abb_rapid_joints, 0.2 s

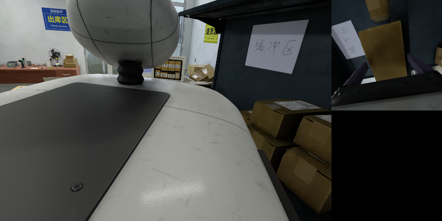R joints -46 36 32 133 97 70 102, 691 -93 558, 51 -86 -1, -1 0 -100, 110. Torso joints 670. Base. Camera -150 -139 901, 90 18 -39, 22 -97 5
MoveAbsJ [-45.8,35.9,32.1,132.6,97.4,69.8,102.3], vmax, fine, tool0;
g_MoveTo 109.9;
Set_torso [670.1];
Set_base [0.0,0.0,0.0];

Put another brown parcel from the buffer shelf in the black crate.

MoveAbsJ [-44.1,36.5,33.1,131.9,99.6,68.5,101.7], vmax, fine, tool0;
Set_base [0.1,0.0,0.0];
